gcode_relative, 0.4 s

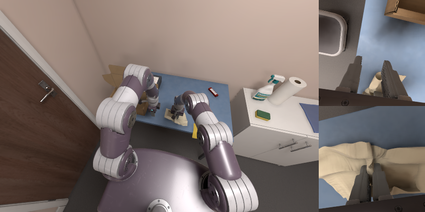R 516 3 815, 0 -1 -100, 3 100 -1, 10. L 459 171 909, 0 0 -100, 100 4 0, 37. Base. Camera 12 19 1679, 55 14 -82, 24 -97 0

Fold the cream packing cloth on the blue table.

T1 G91 G1 X0.0 Y-1.1 Z0.0 A0.0 B-0.2 C0.0 S5.4
